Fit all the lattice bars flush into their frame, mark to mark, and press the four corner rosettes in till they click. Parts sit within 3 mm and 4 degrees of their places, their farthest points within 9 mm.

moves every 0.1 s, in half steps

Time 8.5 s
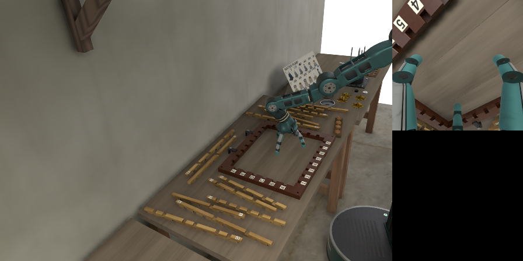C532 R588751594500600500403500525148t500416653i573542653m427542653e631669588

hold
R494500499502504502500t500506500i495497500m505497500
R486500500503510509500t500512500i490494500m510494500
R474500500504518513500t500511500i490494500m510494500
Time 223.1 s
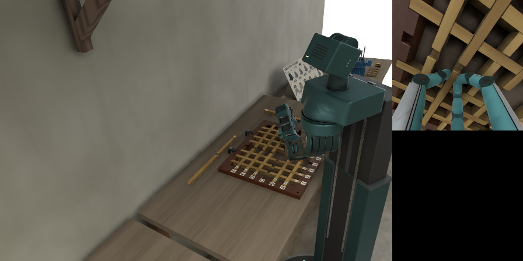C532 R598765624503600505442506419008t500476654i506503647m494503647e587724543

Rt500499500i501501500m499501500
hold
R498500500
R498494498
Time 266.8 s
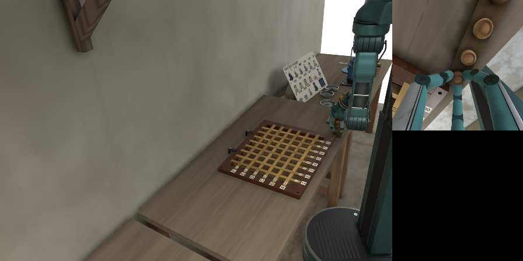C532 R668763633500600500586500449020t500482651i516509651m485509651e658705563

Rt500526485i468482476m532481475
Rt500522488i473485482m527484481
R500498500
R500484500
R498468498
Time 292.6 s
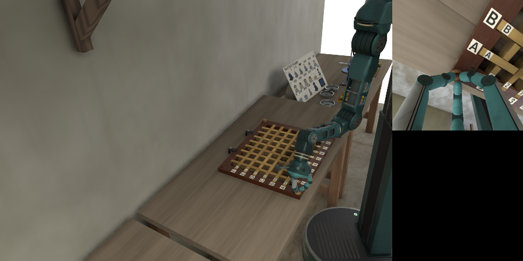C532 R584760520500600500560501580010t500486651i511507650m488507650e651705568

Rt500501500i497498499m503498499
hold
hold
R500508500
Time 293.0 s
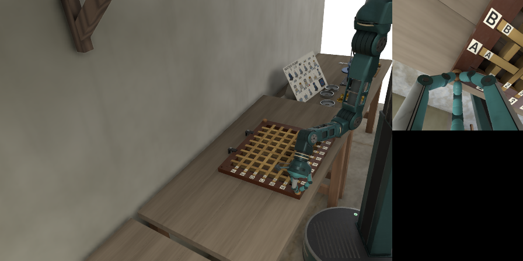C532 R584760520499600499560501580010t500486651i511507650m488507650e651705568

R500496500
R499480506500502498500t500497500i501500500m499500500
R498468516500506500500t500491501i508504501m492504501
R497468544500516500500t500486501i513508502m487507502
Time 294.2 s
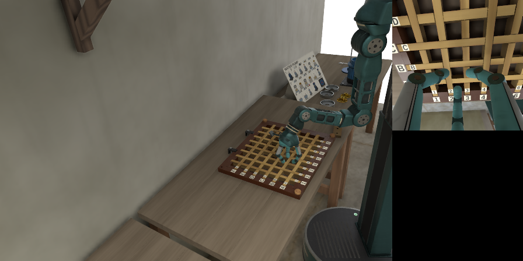C532 R585753570500600499595500530039t500472652i524514653m476514652e666707576

R533500626502544500500
R540500623502544500500
R546502622502544498500
R552502621502544498500
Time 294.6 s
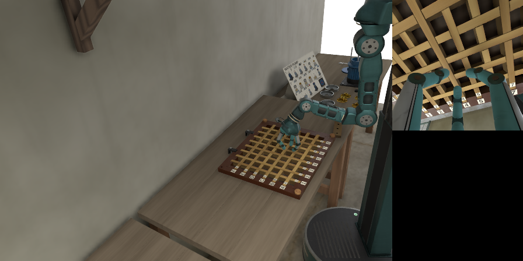C532 R592753592500600499600500503039t500472652i524514653m476514652e672706573

R559500618502544498500
R565500615502544500500
R570500612502544498500
R577500607502544498500
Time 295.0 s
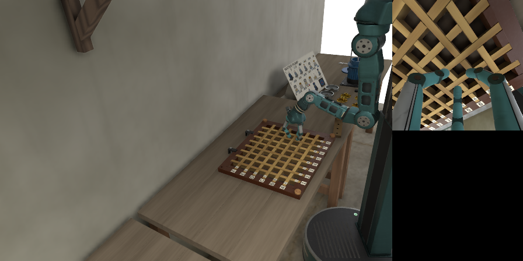C532 R607753618500600499595500468039t500472652i524514653m476514652e671706568

R581500603502544498500
R588502600502544498500
R593502597502544498500
R598500590502544498500
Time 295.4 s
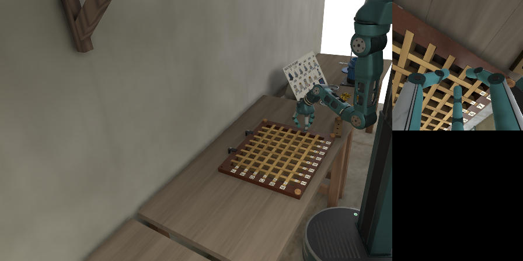C532 R625753638499600499580500440039t500472652i524514653m476514652e667706568

R601500584502544498500
R605500579502544498500
R608500575502546498500
R613500568500546498500
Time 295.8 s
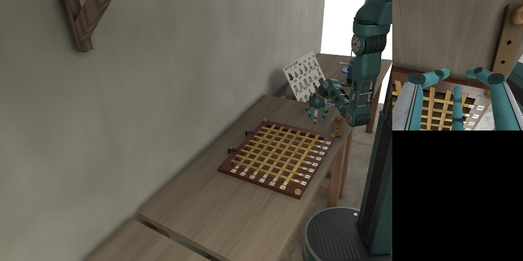C532 R646753653499600500557501418039t500472652i524514653m476514652e664707573

R618500562501546496500
R619500554501548496500
R619500544500548498500
R610502535500544498500
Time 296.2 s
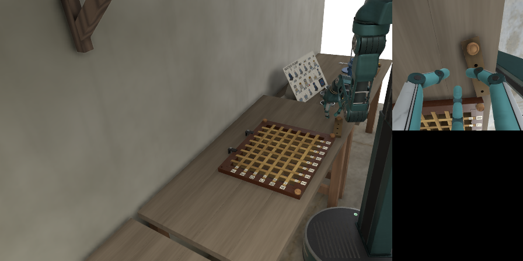C532 R671753663499600499527500404039t500472652i524514653m476514652e664706582

R593506526500536498500
R568516520500526498500
R545524513500518498500
R521518507
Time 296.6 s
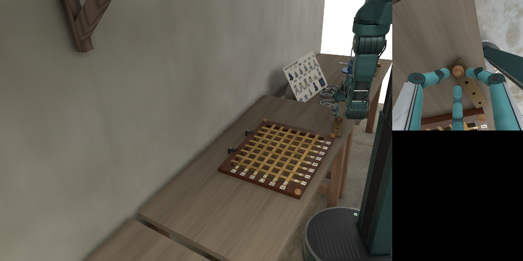C532 R683757667499600499510499400039t500472652i524514653m476514652e667706587

hold
R500500500502500498500
hold
hold
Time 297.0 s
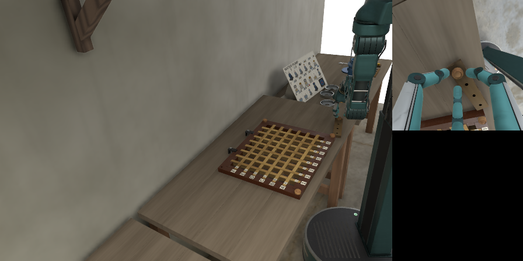C532 R684757667500600500510500400039t500472652i524514653m476514652e667706586

hold
R498512500
R496522499
R496528497
R498524498t500502500i497498500m502499500
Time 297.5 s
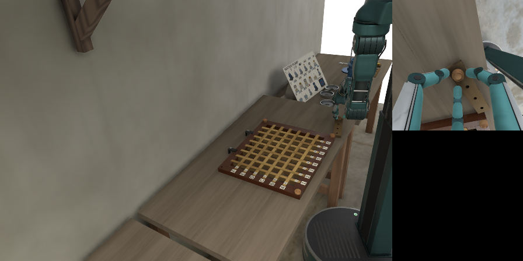C532 R683761667500600500510500400039t500472652i524514653m476514652e666706586

R498518500t500504500i495497500m504497500
R500510500t500504500
Rt500504500i495497500m504497500
Rt500504500i495497500m504497500
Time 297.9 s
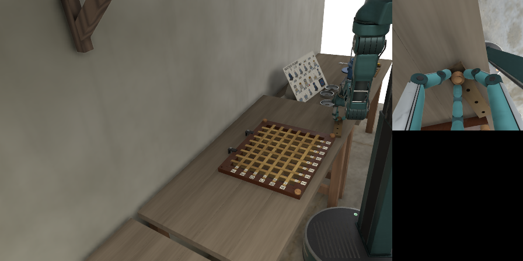C532 R683763667500600500510500400029t500477652i519511653m480511653e666706586

Rt500504500i495497500m504497500
Rt500504500i495497500m505497500
Rt500506498i491495496m509495496
Rt500518490i476486483m524486484
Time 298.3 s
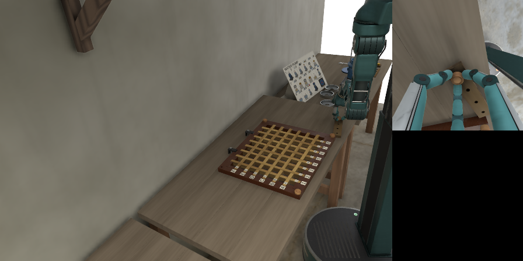C532 R683763667500600500510500400023t500479653i516510654m483510653e666706586

Rt500529481i464479468m536479469
Rt500531479i462478465m538478465
Rt500530480i463478466m538478466
Rt500530481
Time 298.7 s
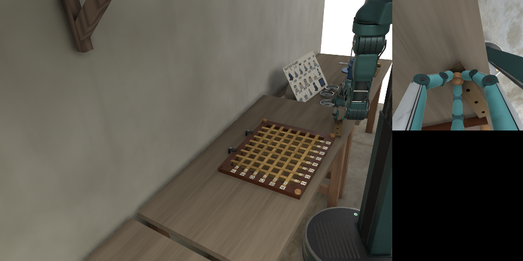C532 R683763667500600500510500400020t500482651i515509652m484509652e666706586

R500496500
R500482500
R496466499
R481456489500494500500
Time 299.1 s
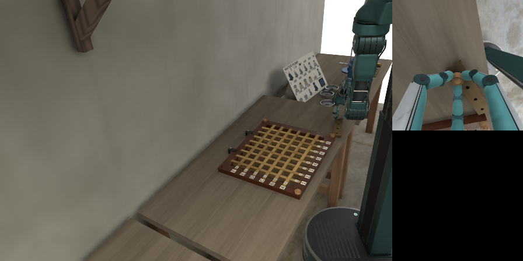C532 R683760667500600500510500400020t500482651i515509652m484509652e666706586

R459454476500484500500
R429468459500474500500
R407484445498466500500
R394496437498460502500
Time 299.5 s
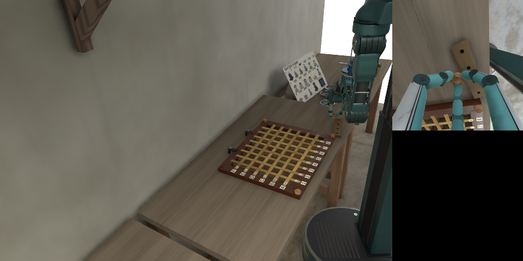C532 R670753659501600500526500403020t500482651i515509652m484509652e664707578

R390498437500458502500
R391500435500458502500
R391500435500458502500
R391500435500458502500
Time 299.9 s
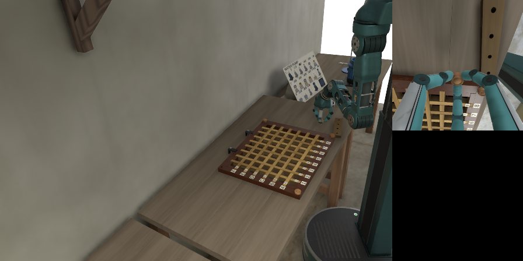C532 R648753646501600500553500415020t500482651i515509652m484509652e664706566

R389500435500458502500
R387502434500458502500
R388502437500458502500
R388500437498458502500
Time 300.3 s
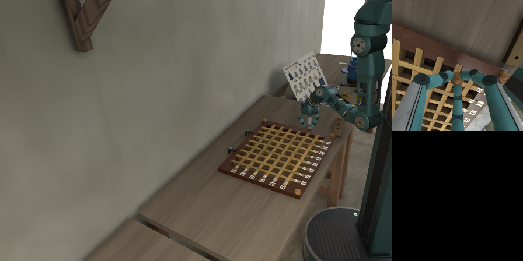C532 R625753632501600501576500435020t500482651i515509652m484509652e670705564

R388500437498458502500
R386500436498458502500
R386500436500458502500
R386500436500458502500
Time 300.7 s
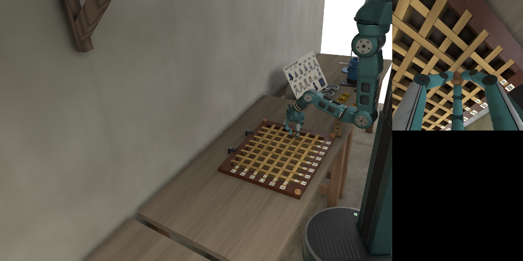C532 R603753619501600500592499460020t500482651i515509652m484509652e669706571

R386500436498458502500
R384500436498458502500
R386500436498458502500
R387500434500458502500
